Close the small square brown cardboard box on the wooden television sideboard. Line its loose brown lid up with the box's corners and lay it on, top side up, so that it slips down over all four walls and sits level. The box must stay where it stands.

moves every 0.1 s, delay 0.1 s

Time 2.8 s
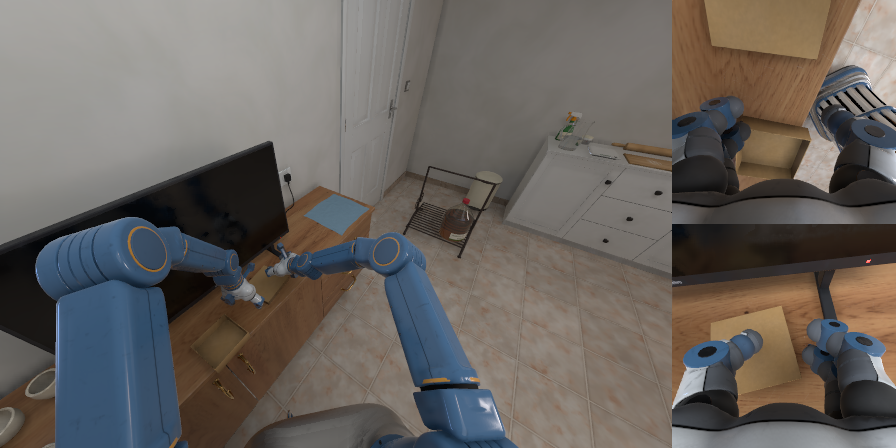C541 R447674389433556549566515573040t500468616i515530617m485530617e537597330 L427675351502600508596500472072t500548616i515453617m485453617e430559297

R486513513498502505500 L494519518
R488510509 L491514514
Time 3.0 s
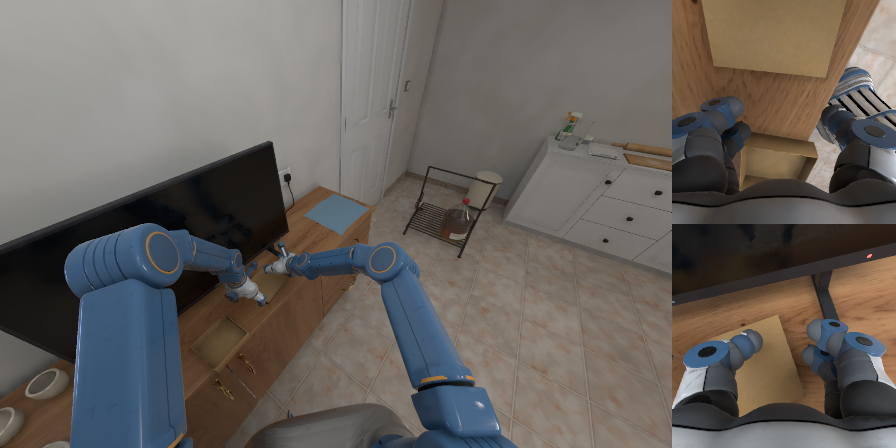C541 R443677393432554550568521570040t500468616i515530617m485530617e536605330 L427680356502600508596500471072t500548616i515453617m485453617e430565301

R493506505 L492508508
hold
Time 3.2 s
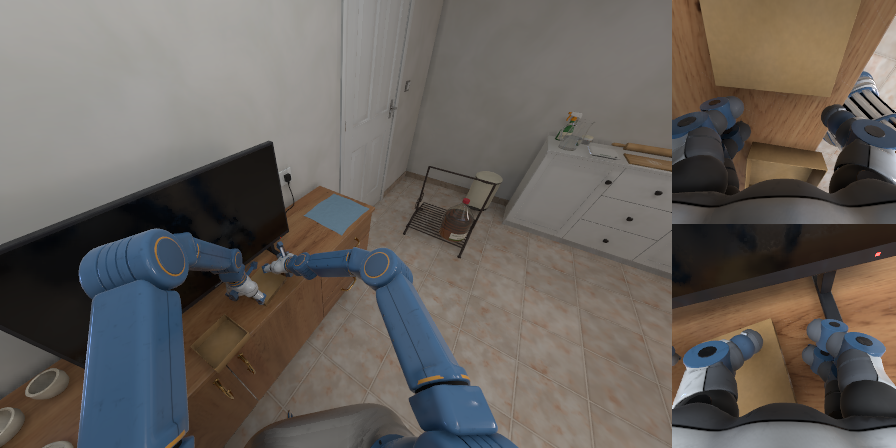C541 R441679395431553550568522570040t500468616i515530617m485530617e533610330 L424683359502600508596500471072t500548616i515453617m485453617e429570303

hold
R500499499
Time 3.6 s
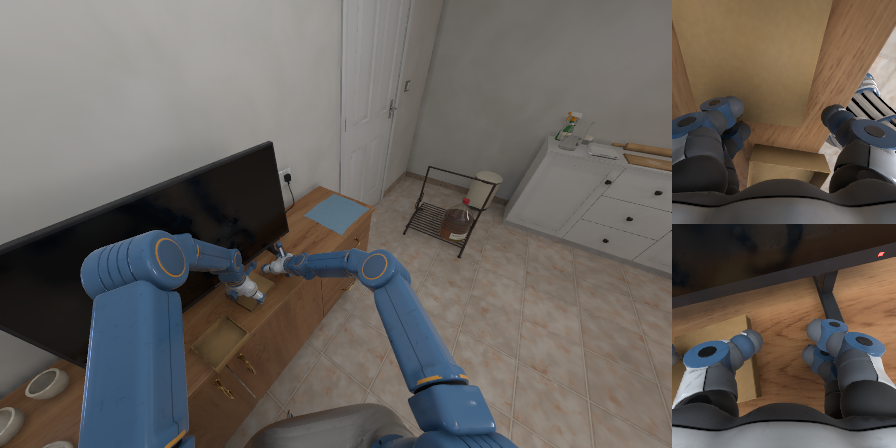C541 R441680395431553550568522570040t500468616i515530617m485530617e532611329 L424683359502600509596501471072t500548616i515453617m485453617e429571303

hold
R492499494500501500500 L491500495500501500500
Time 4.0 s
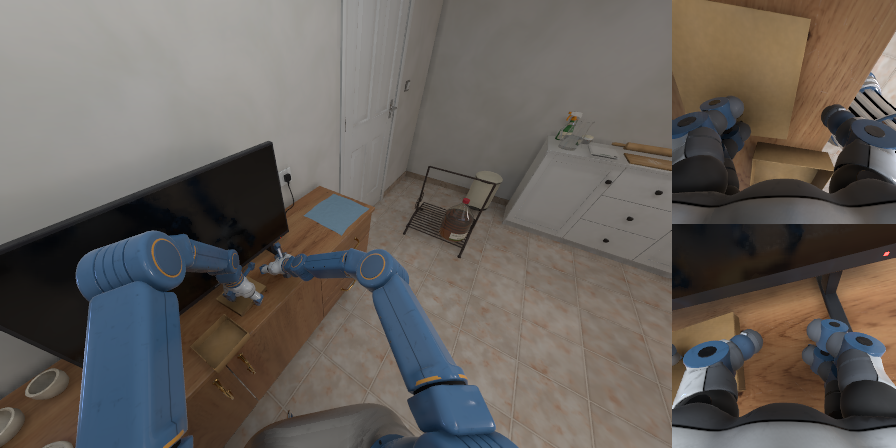C541 R438680393431553550568522570040t500468616i515530617m485530617e530610329 L421683358502600508596501471072t500548616i515453617m485453617e427571302

R477499486 L476500486
R482500487500501500500 L480500489500501500500
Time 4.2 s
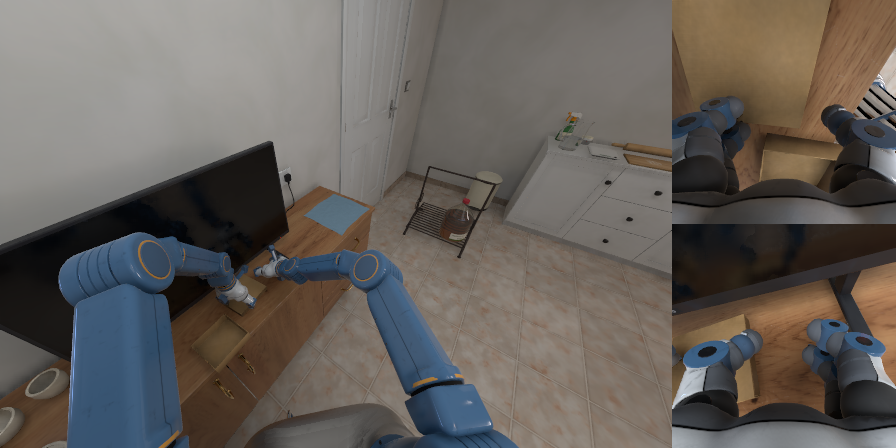C541 R433680391432553551569522569040t500468616i515530617m485530617e527610329 L416683355502600508595501469072t500548616i515453617m485453617e424570301

R487500491 L486500492
R493499496 L493499496
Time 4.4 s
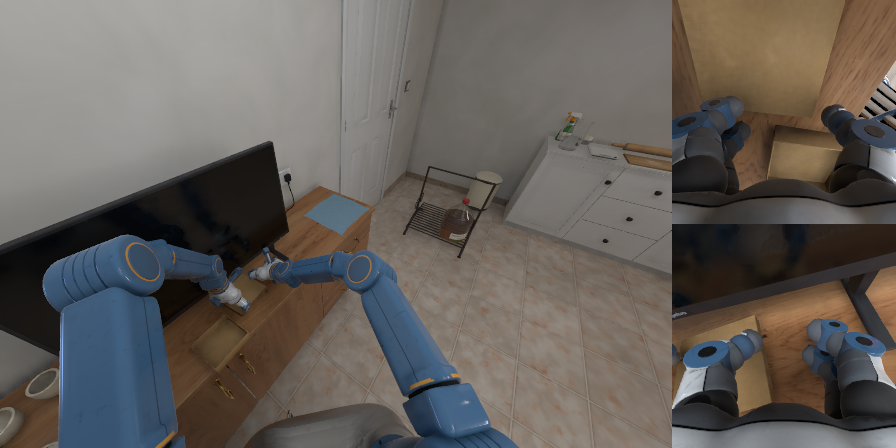C541 R430680388433553552570522568040t500468616i515530617m485530617e523609328 L412683353502600508595500469072t500548616i515453617m485453617e421570299

R498499499
hold
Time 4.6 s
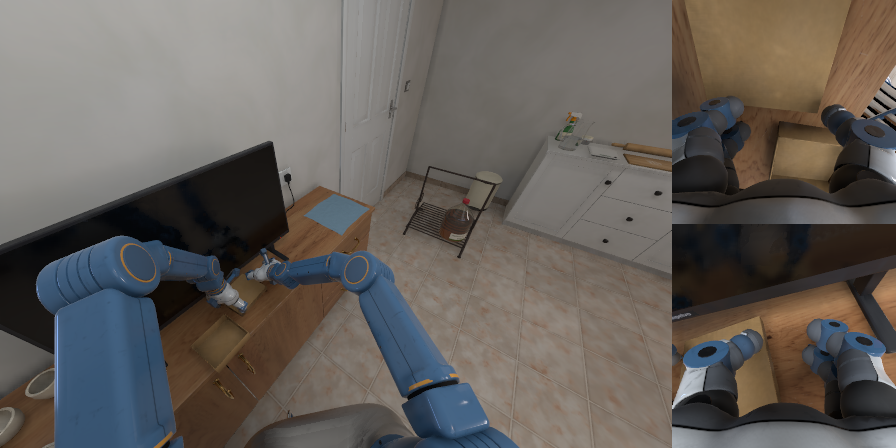C541 R428680387433553552570522568040t500468616i515530617m485530617e522609327 L411683352502600508595500469072t500548616i515453617m485453617e420570298

L500500499
R502499500 L500500500500501500500
R509499502 L503499503501504500500
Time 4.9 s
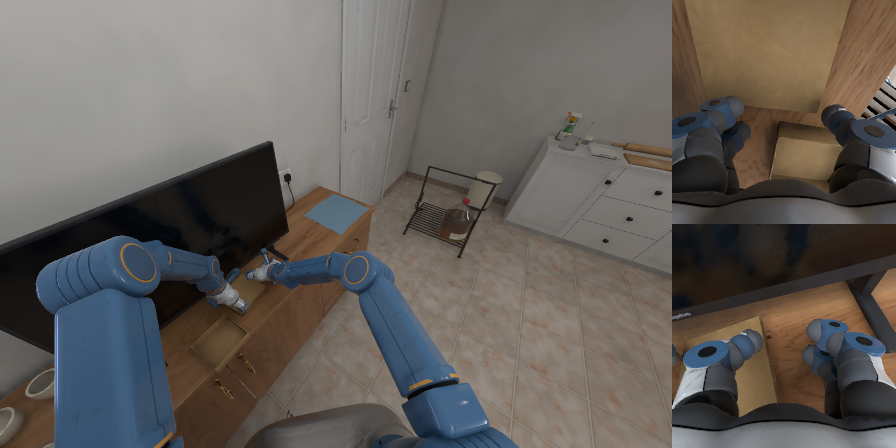C541 R428680387433553552569522568040t500468616i515530617m485530617e522609327 L411683352502600508595501469072t500548616i515453617m485453617e420570298

R518498505 L508498506501507500500
R529498508 L511497509502510500500
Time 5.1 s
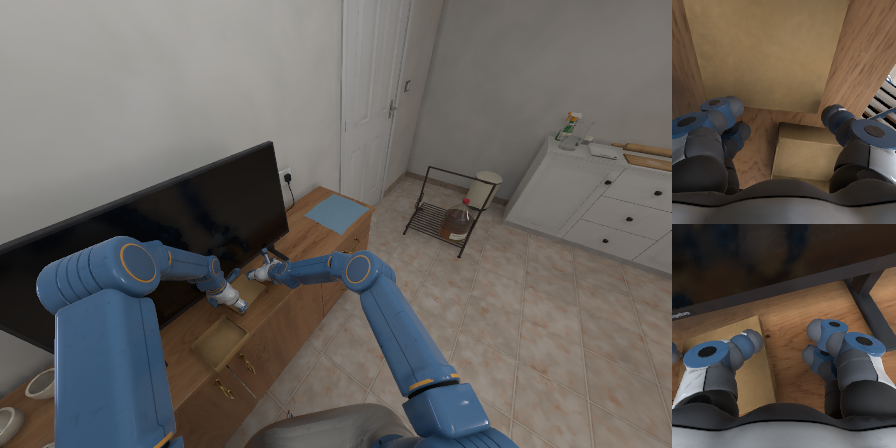C541 R430680388433553552570522568040t500468616i515530617m485530617e524609328 L411683353503600509594501466072t500548616i515453617m485453617e420570298

R536498510500501500500 L513497512502513499500
R537497510 L514497512502514499500
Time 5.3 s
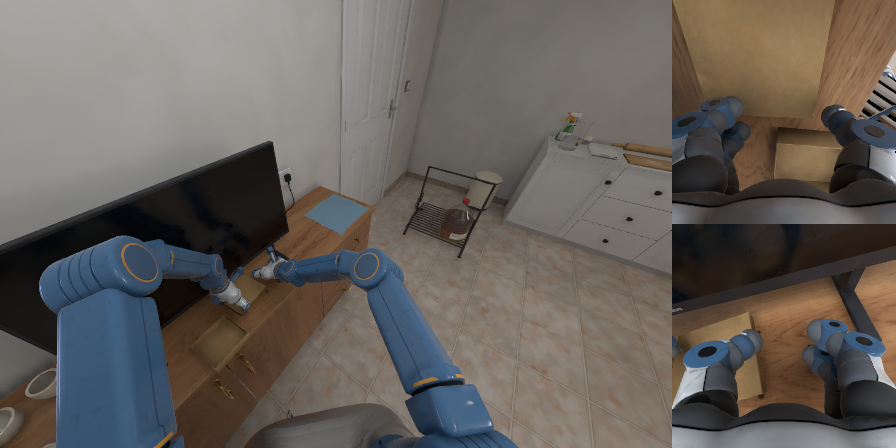C541 R436680390433553552570522568040t500468616i515530617m485530617e529609329 L414683355503599510591501459072t500548616i515453617m485453617e420570299

R535498510 L514497511502514499500
R531498509 L512497510502510500500
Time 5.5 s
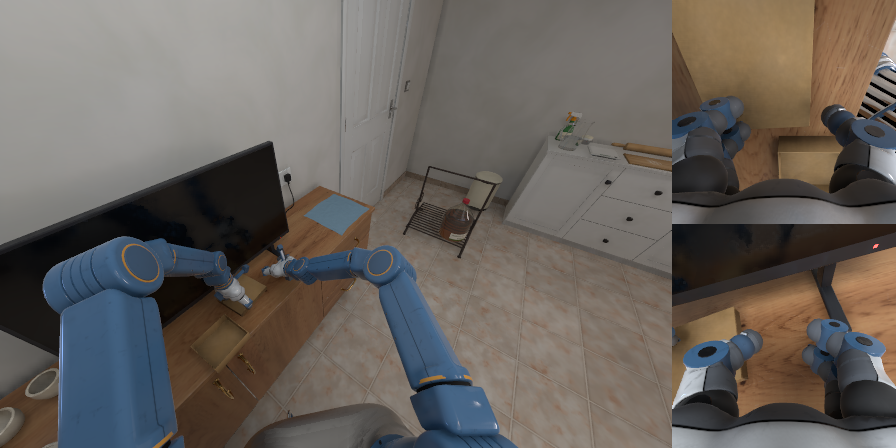C541 R445679392433553552570522568040t500468616i515530617m485530617e537608330 L417682357505599511586501449072t500548616i515453617m485453617e420571299

R524498506 L509499508501506500500
R513499504 L505505504
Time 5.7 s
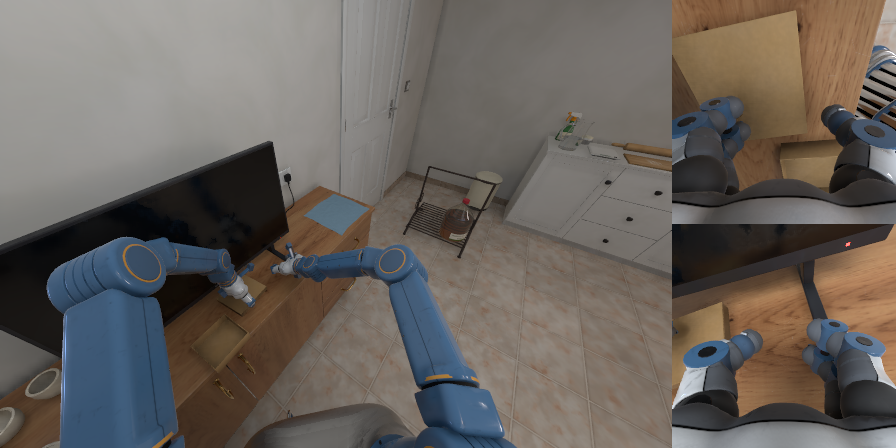C541 R452679394433553552570522568040t500468616i515530617m485530617e543608331 L419681360506599512582502442072t500548616i515453617m485453617e421572300

R504500501 L501511501
L500512500
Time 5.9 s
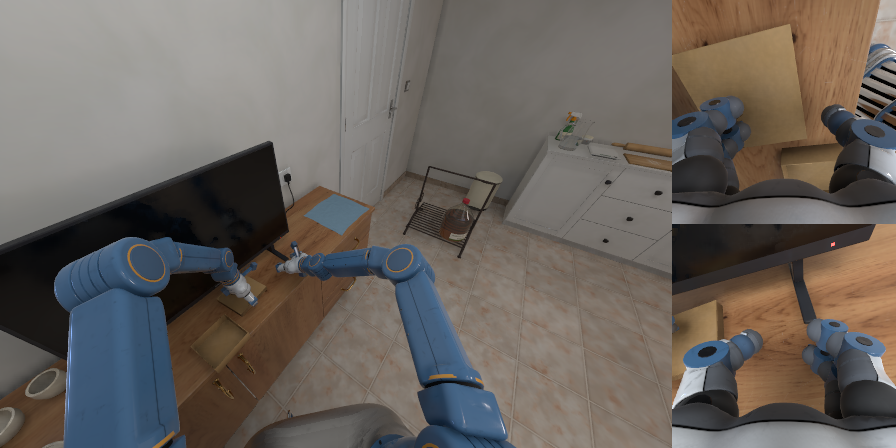C541 R455678395433553552570522568040t500468616i515530617m485530617e545608331 L421682361507599512580502440072t500548616i515453617m485453617e421573300

L501509499
L505504500501500500500
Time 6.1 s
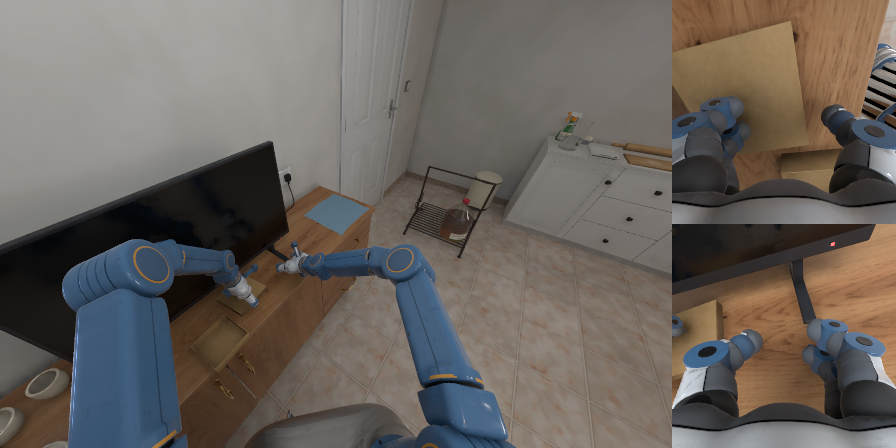C541 R455678395433553552570522568040t500468616i515530617m485530617e546608331 L421685361507599511580501440072t500548616i515453617m485453617e421575301

L511503501
L519503504
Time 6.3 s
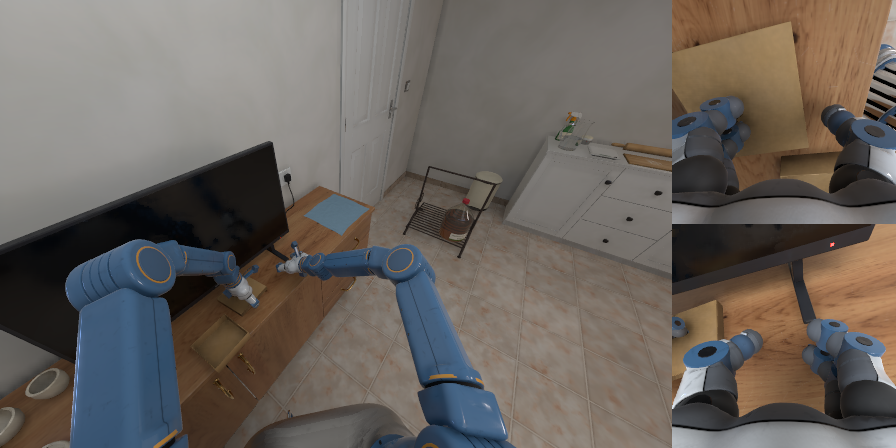C541 R455678395433553552570522568040t500468616i515530617m485530617e546608331 L421686362506599513580503440073t500548616i515453617m484452617e422575302

L525502505m503503501
L527502505
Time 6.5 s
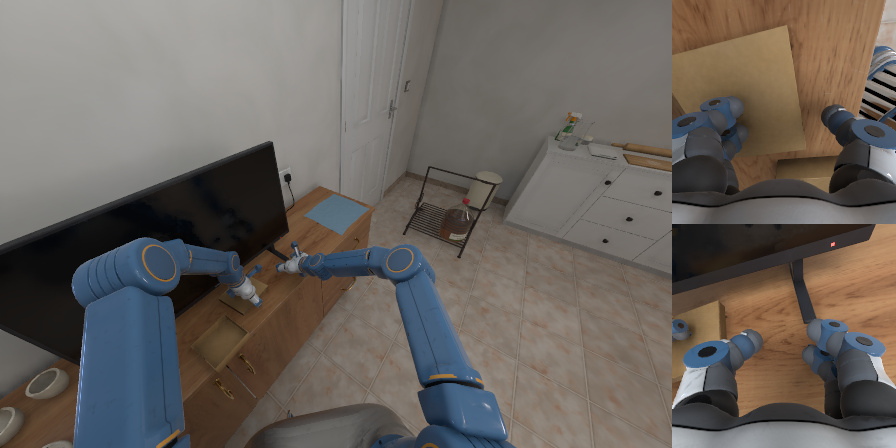C541 R455678395433553552570522568040t500468616i515530617m485530617e546608331 L425686362506599513580503440074t500548616i515453617m482450617e424575303

L527502505m504505501e511503506
L526502504
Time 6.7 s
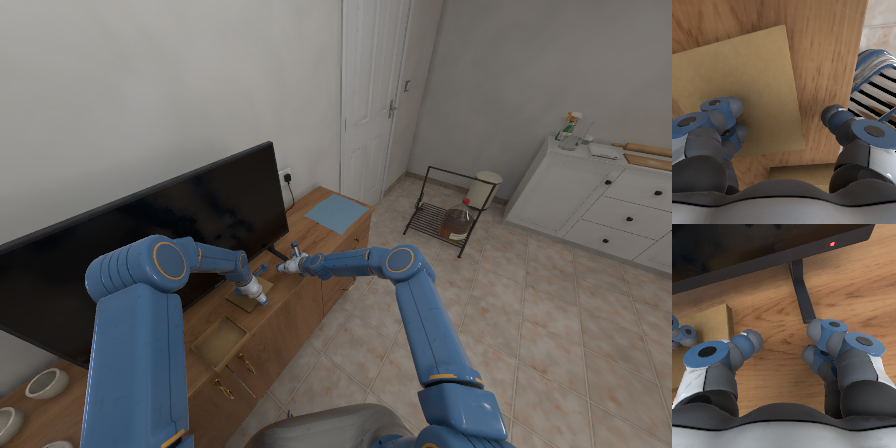C541 R455678395433553552570522568040t500468616i515530617m485530617e546608331 L430686364506599513580503440074t500548616i515453617m483449617e428575304

L524502504m504507500
L520502503
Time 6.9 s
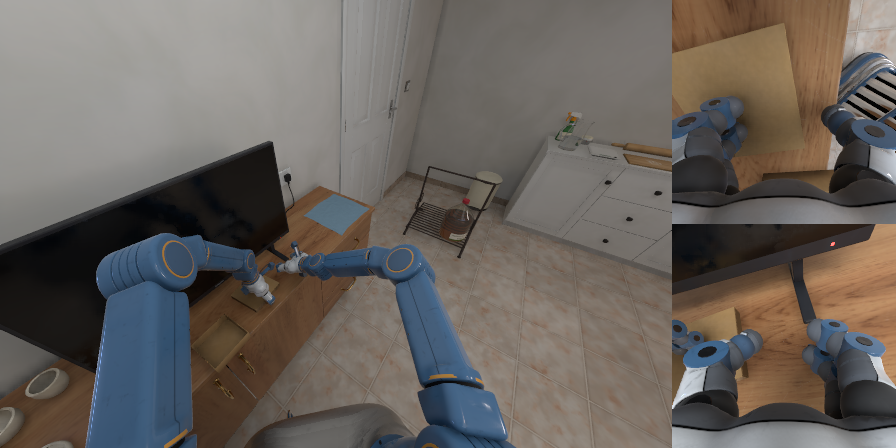C541 R455678395433553552570522568040t500468616i515530617m485530617e546608331 L436686365506599513580503440074t500548616i515453617m484450617e430575306

L516502502m503507500
L508498500m503507500
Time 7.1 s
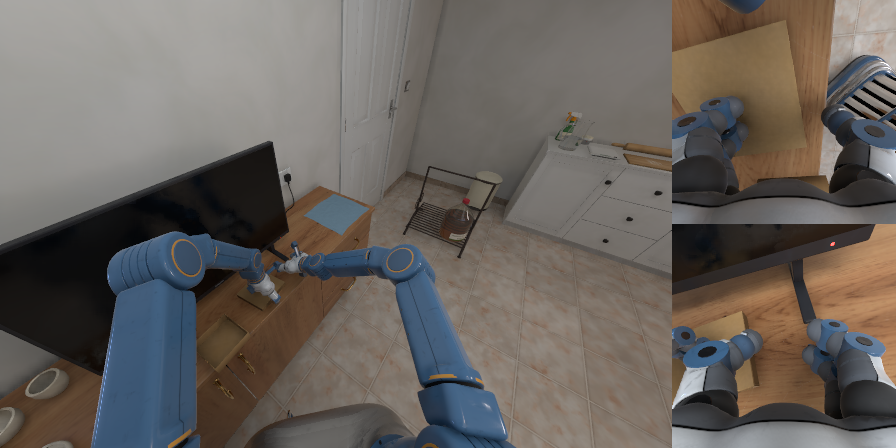C541 R455678395433553552570522568040t500468616i515530617m485530617e546608331 L440686366506599513580503440073t500548616i515453617m485451617e433575307

R499500499 L501493498499499499500
R494500497 L493489495499496499500m500502500
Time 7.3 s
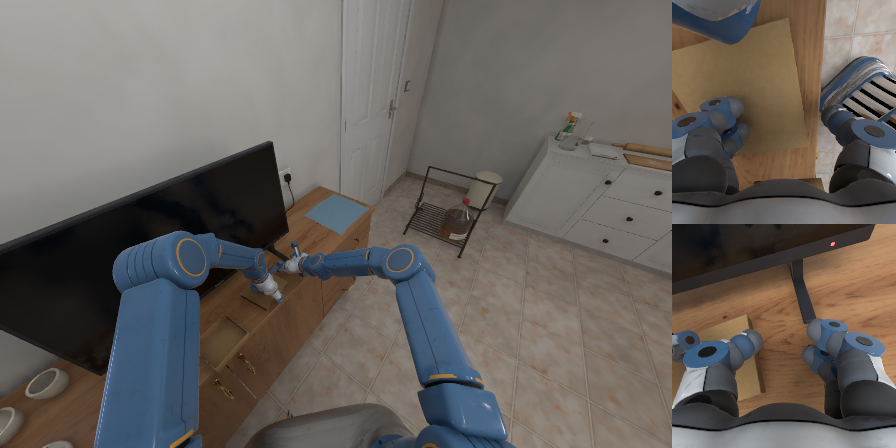C541 R455678395433553552570522568040t500468616i515530617m485530617e546608331 L442685366506599512580503440072t500548616i515453617m486454617e434575307

R489501493 L487488489499492499500m498498500
R484502491 L480492484498489500500m498497500
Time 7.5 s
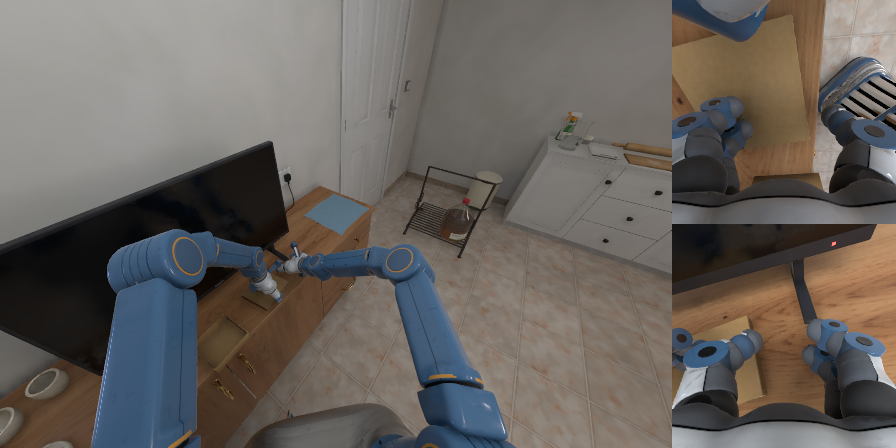C541 R454678395433553552570522568040t500468616i515530617m485530617e545608331 L440683365506599512582502442070t500548616i515453617m487457617e433573306

R482502490 L475496481498487500500m498497500
R482501491 L473499480498487501500
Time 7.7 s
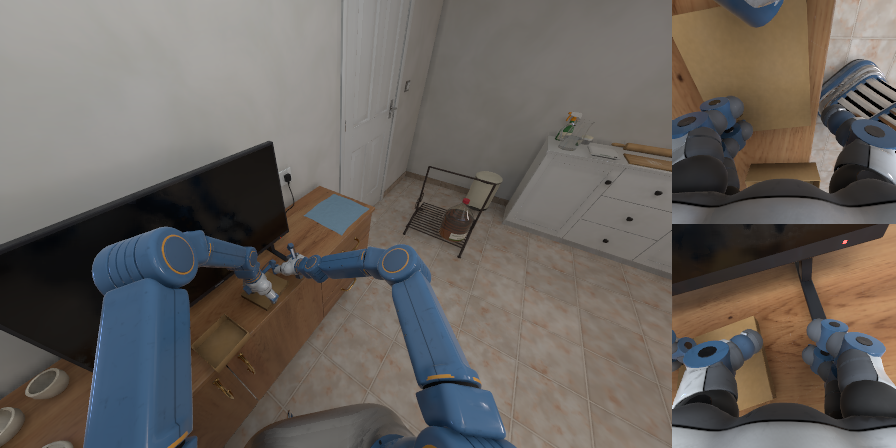C541 R451679393433553552570522568040t500468616i515530617m485530617e542608331 L436681362505599511586501449071t500548616i515453617m486455617e432570304

R482501490 L474501481498488501500
R485501492 L479505484498491500500
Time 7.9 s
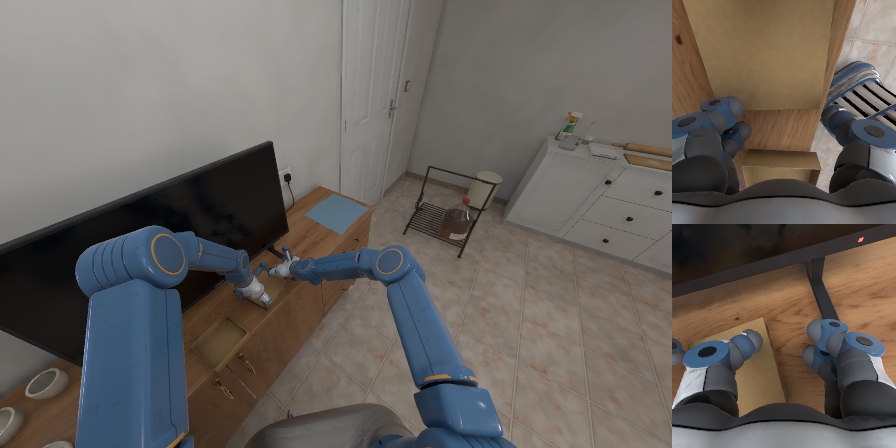C541 R447679391433553552570522568040t500468616i515530617m485530617e539608330 L430681357504599510591501459072t500548616i515453617m485454617e430567302

R488501493 L484507488499494500500
R494501496 L491505494
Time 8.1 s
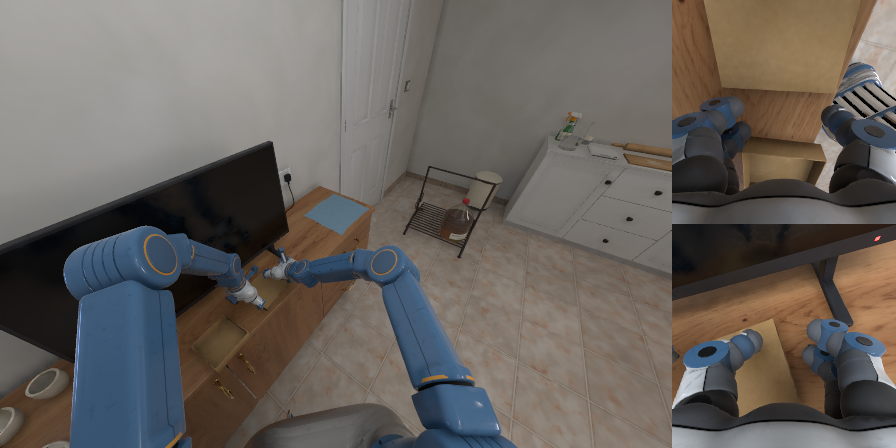C541 R443680389433553552570522568040t500468616i515530617m485530617e536608330 L425682353503600509594500466072t500548616i515453617m485454617e428567301

L498501498
R501499500
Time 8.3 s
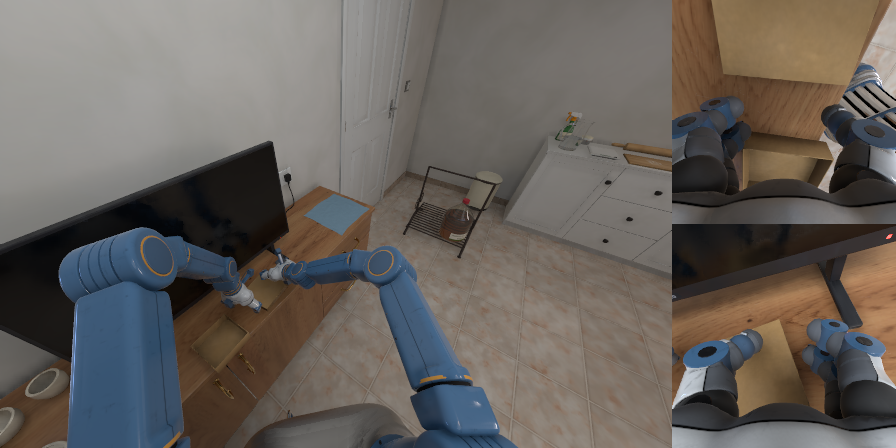C541 R441680388433553552570522568040t500468616i515530617m485530617e535608330 L423683352503600509595500468072t500548616i515453617m485454617e427568300

R500499500
hold
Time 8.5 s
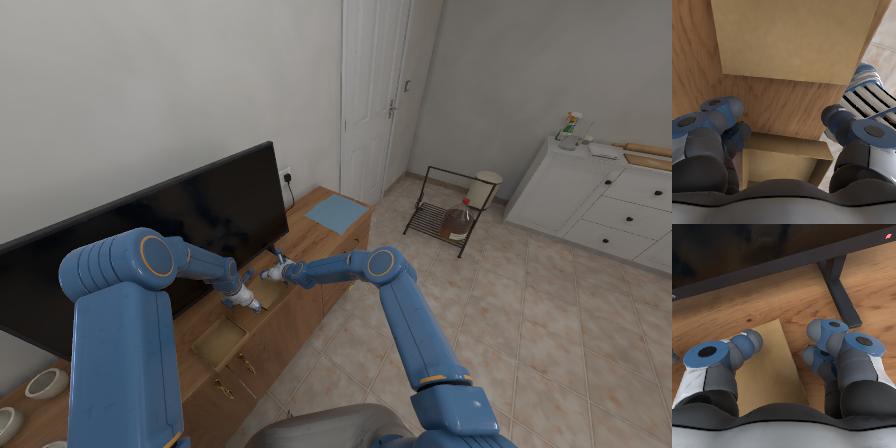C541 R441680388433553552570522568040t500468616i515530617m485530617e535608330 L423683352502600509595501468072t500548616i515453617m485454617e427567300

hold
R500501500 L501501500
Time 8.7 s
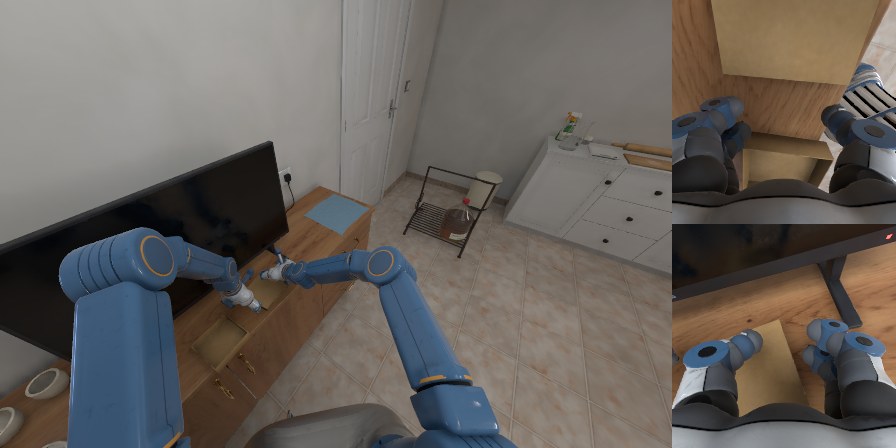C541 R441680388433553552570522568040t500468616i515530617m485530617e535608330 L423683352502600509595501468072t500548616i515453617m485454617e427567300

R500503500 L501503501
R500504499500499500500 L502504501500499500500
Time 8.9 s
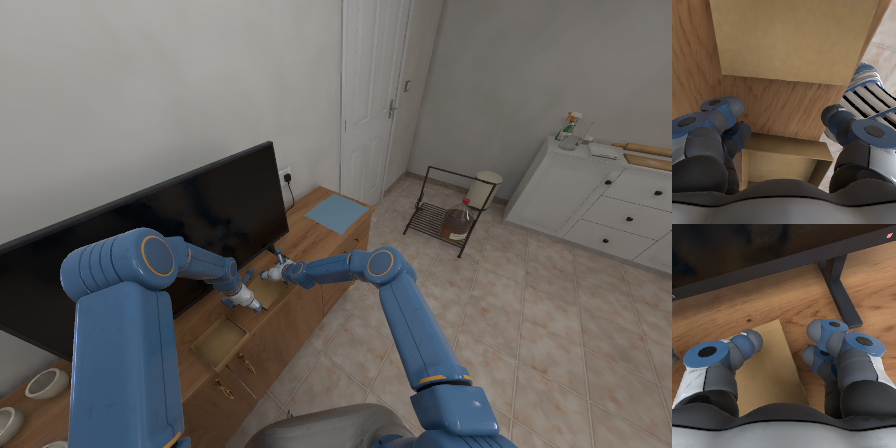C541 R441681388433553552570522568040t500468616i515530617m485530617e535609330 L423684352502600509595501468072t500548616i515453617m485454617e427568301

R500505499 L502504501
R500505499500499500500 L502505501500499500500
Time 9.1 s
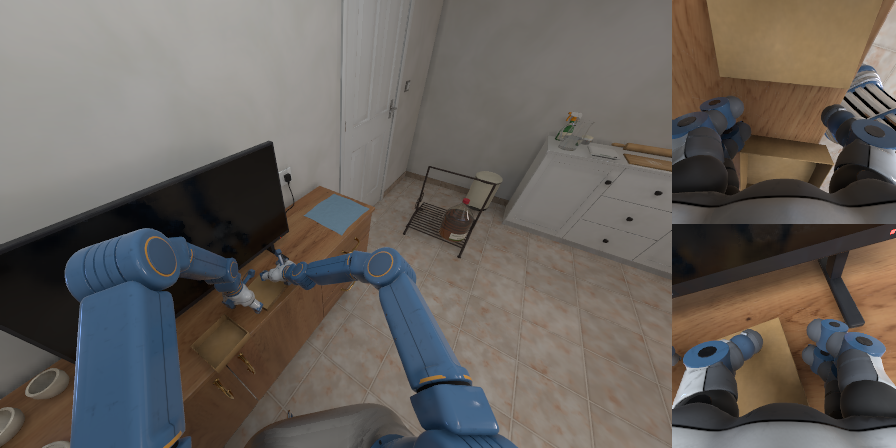C541 R441682388433553552570522568040t500468616i515530617m485530617e535610330 L424685352502600509595501468072t500548616i515453617m485454617e427568301

R500505499 L502505501
R500504499 L501505500
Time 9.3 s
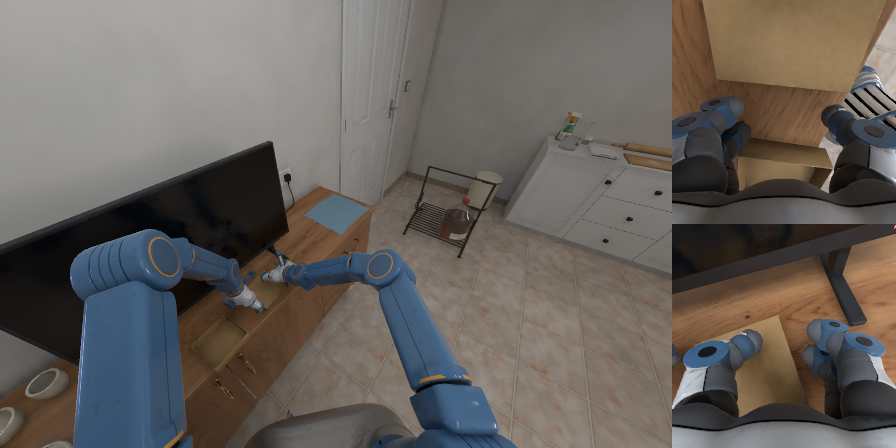C541 R441683388432553551569522569040t500468616i515530617m485530617e535611330 L424686353502600509595500469072t500548616i515453617m485454617e428569302

R500504499 L501505500
R500505499 L501505500
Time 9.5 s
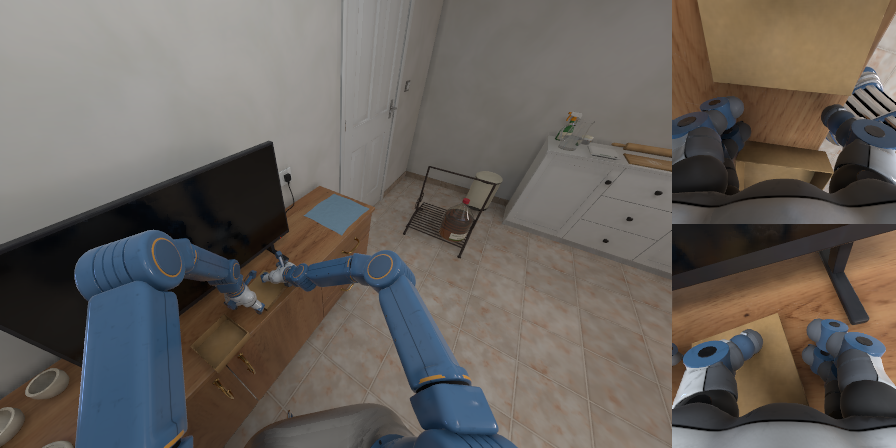C541 R441684388432553551569522569040t500468616i515530617m485530617e535612330 L424687353502600509595501469072t500548616i515453617m485454617e428570302

R500505500 L501505500
R500505500 L500505500
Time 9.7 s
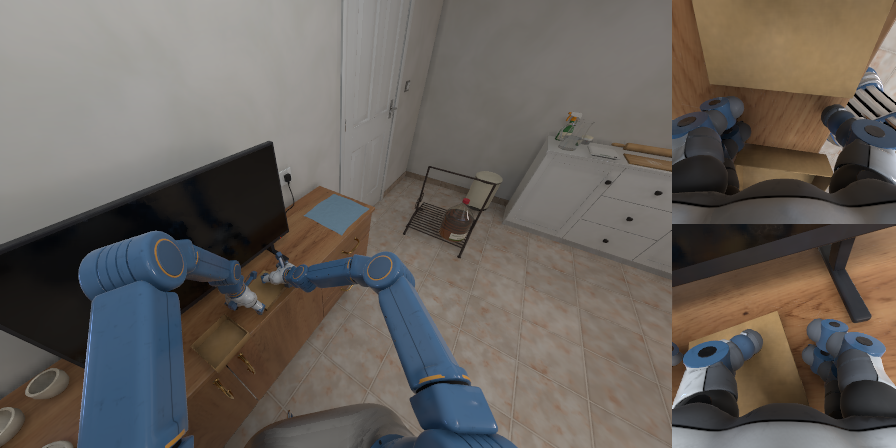C541 R441685388432553551569522569040t500468616i515530617m485530617e535613330 L425688353502600509595500469072t500548616i515453617m485454617e428571303

R500504499500499500500 L500504500
hold
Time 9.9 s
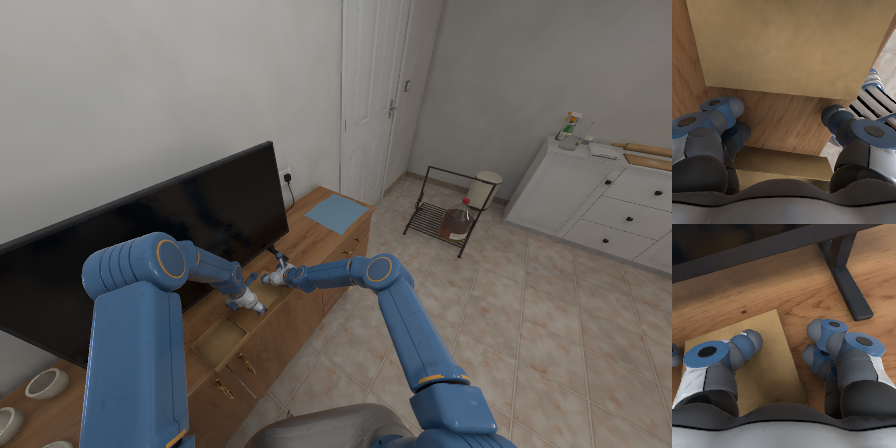C541 R441686388432553551569522569040t500468616i515530617m485530617e535614330 L425690353502600509595500469072t500548616i515453617m485454617e428572303

hold
hold
hold
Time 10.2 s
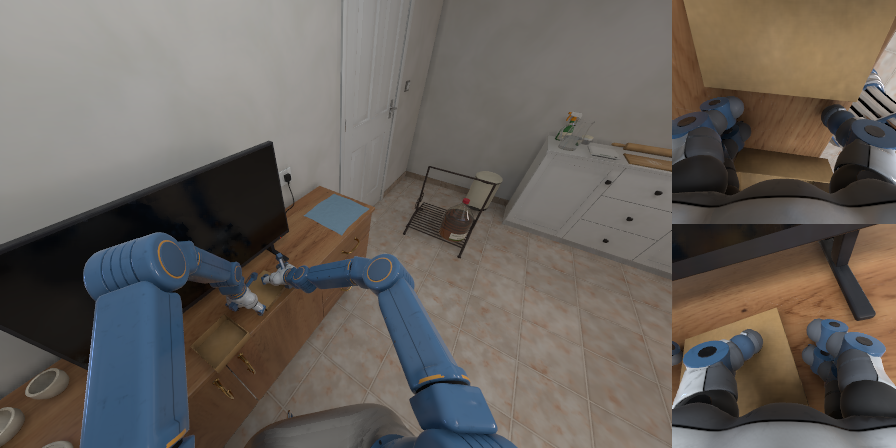C541 R441687388432553550568522569040t500468616i515530617m485530617e535615329 L425690353502600509595500469072t500548616i515453617m485454617e428573304

R499499497 L502499503
R497499493 L504499506
